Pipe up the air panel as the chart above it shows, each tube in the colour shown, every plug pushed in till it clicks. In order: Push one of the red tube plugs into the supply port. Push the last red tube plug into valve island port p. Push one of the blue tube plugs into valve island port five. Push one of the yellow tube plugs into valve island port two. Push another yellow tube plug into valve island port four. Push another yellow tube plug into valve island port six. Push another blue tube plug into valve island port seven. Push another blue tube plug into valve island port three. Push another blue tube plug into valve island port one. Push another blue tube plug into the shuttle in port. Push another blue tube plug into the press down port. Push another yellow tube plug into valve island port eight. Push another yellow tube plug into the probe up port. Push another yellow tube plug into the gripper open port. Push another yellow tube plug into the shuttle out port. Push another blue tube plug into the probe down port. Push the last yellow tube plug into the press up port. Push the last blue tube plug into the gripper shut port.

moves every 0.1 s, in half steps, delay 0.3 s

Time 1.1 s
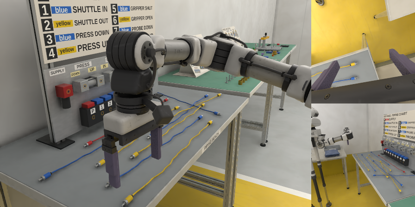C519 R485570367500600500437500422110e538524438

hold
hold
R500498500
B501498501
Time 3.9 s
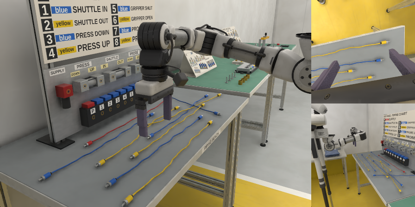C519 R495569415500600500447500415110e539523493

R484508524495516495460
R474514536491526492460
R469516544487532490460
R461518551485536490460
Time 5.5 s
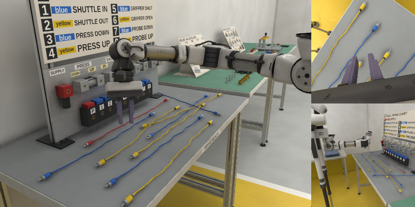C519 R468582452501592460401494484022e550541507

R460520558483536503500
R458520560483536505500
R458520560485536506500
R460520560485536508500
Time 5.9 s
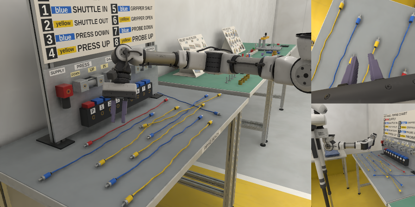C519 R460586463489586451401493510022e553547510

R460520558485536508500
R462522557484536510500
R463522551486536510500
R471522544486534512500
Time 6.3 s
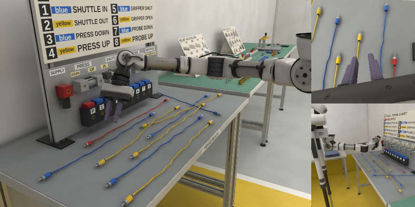C519 R452590474474581447406491533022e557553512

R476522539488532512500
R484524526491526509500
R492526513495516505500
R497518504
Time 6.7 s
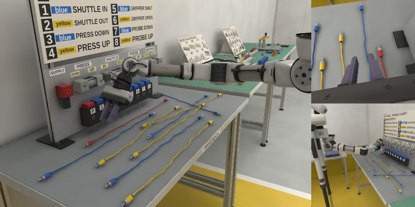C519 R446594483455573448417488555022e562559514

R500508500500502502500
hold
hold
hold
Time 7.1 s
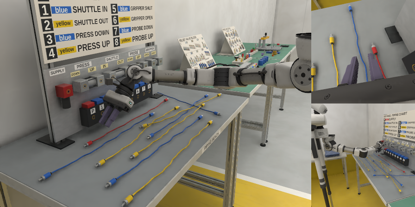C519 R445598485450570450422488561022e564563515

R486510498
R472522496500502500500
R457536491
R449542492500504500500
R445544491500504500500
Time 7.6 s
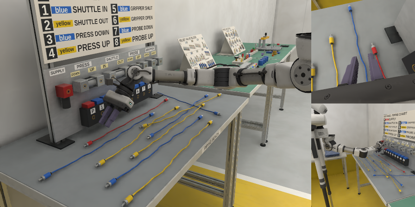C519 R443599485449570450422488561022e562563513

R451544492500506500500
R462542494
R476538496502504500500
R488528498
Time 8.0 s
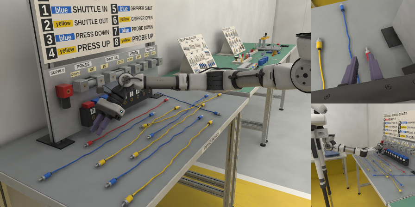C519 R433607483449570451423488563022e552565505

R498522500
R500512502
hold
R500500500
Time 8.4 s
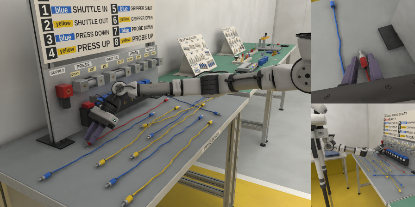C519 R429614482447570452425488565022e549567502

R500500500500500500477
hold
hold
hold
hold
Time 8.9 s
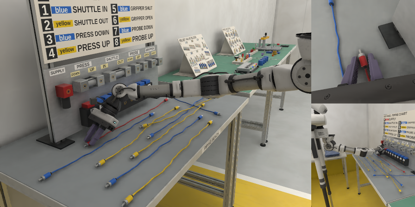C519 R429615482447570452425488565022e549567501

hold
hold
hold
hold
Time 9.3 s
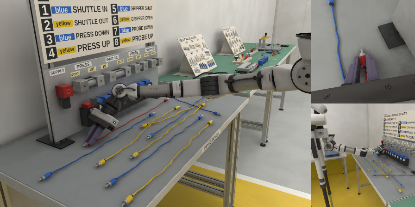C519 R429615482447570452425488565013e549567501

R509486495
R518470489500502500500
R518456489500508500500
R512450490498516500500
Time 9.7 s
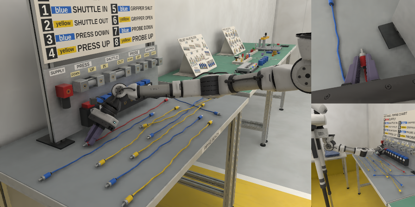C519 R430614482447570452425488565013e550567502

R503448492498526498500
R499446492496534497500
R497444493496536497500
R497446495496536497500
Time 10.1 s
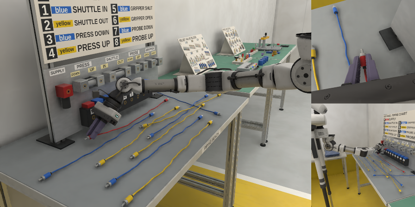C519 R432605480443570458432488573013e555563509

R497448495496538499500
R497452493496538499500
R497452495496538499500
R496452497498538498500
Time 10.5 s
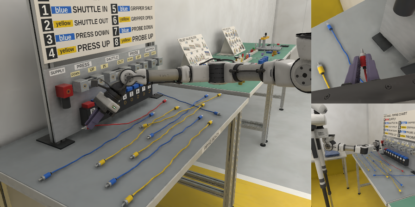C519 R431594479435571472453491588013e558554513

R496452497498540498500
R497452495496540499500
R497452495496538499500
R497452495496538501500
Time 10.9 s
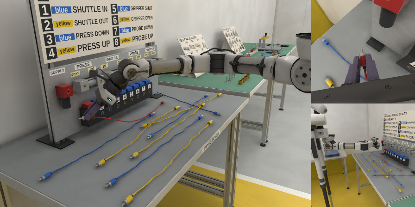C519 R431584478430571489478493597013e557544513

R496454497496538501500
R496456497496538499500
R496458497498538500500
R494460499498540500500
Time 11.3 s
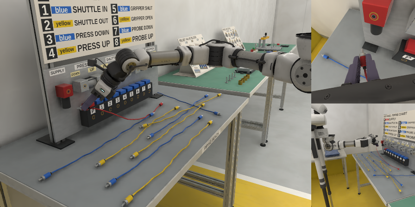C519 R430575477429570506505496600013e554537511

R494464501498540502500
R491468503496538501500
R487478508498536502500
R482488511498532500500
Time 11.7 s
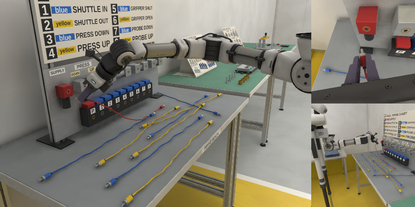C519 R429567477433571524532498595013e548531505

R482496511500522500500
R484498512500510500500
R491500509500504500500
R495500503
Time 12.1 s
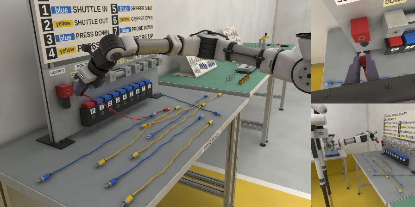C519 R426563479439571536551500586013e542528498

hold
hold
hold
hold
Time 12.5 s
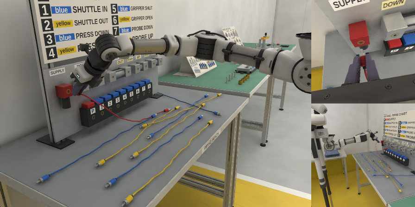C519 R425563480440571538553500585013e541528496

hold
hold
hold
R493500505
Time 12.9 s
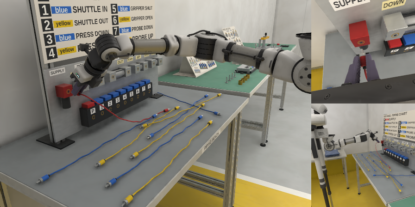C519 R425563480440571538553500585013e541528496

R486500510
R486502512
R490500511
R490500511500500502500
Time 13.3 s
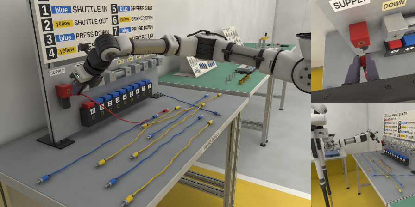C519 R423563481440571537553500585013e540528496

R487500508
R484500510
R484500510
R482500513
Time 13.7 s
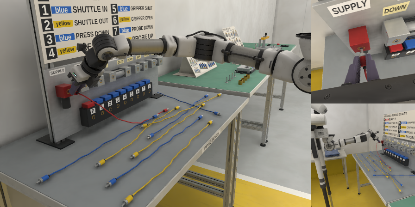C519 R420564483440571537553500585013e539529495

R482500513
R482500511
hold
R495500503
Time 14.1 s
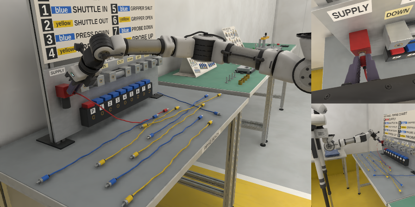C519 R418563484440571537553500585013e538529493

R502500500
R502500498
hold
R502500500
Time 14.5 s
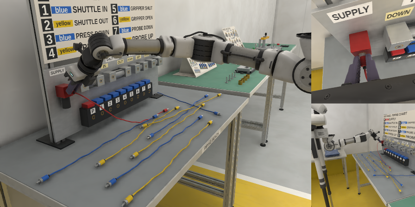C519 R418563484440571537553500585013e538529493

hold
hold
R502500500500500500515
R502500498500500498508
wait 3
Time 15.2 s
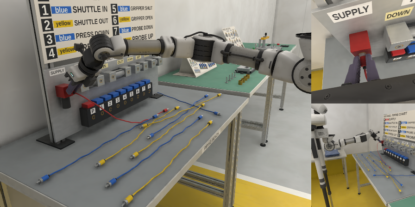C519 R419563484439570537552500585013e538529493

hold
hold
hold
R511484494
